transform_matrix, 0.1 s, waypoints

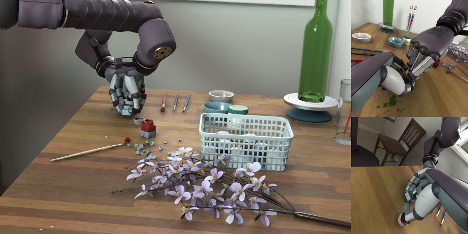R 664 -204 25, -4 10 -99, -29 95 11, 18, tips 15 17 121, 16 65 121, 7 35 80, -9 32 70, -22 31 62. L 661 -177 19, -15 -75 -64, -98 20 0, 4, tips 11 -35 138, 14 -70 140, 7 -38 66, -9 -36 58, -23 -36 52. Camera 450 -1666 473, 22 93 -30, 97 -22 4
right matrix: -0.955 -0.293 -0.037 0.664 -0.296 0.950 0.105 -0.204 0.005 0.111 -0.994 0.025; gripper: 0.018; thumb: 0.015 0.017 0.121; index: 0.016 0.065 0.121; middle: 0.007 0.035 0.080; ring: -0.009 0.032 0.070; little: -0.022 0.031 0.062
left matrix: -0.129 -0.980 -0.153 0.661 -0.625 0.200 -0.754 -0.177 0.770 -0.002 -0.639 0.019; gripper: 0.004; thumb: 0.011 -0.035 0.138; index: 0.014 -0.070 0.140; middle: 0.007 -0.038 0.066; ring: -0.009 -0.036 0.058; little: -0.023 -0.036 0.052

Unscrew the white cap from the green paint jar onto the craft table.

right matrix: -0.956 -0.292 -0.037 0.659 -0.295 0.948 0.117 -0.209 0.000 0.123 -0.992 0.025; gripper: 0.031; index: 0.009 0.090 0.128; middle: 0.007 0.036 0.080; little: -0.022 0.032 0.062
left matrix: -0.121 -0.981 -0.154 0.656 -0.622 0.196 -0.758 -0.186 0.774 0.004 -0.633 0.016; gripper: 0.000; thumb: 0.023 -0.061 0.127; index: 0.019 -0.039 0.127; little: -0.023 -0.035 0.052
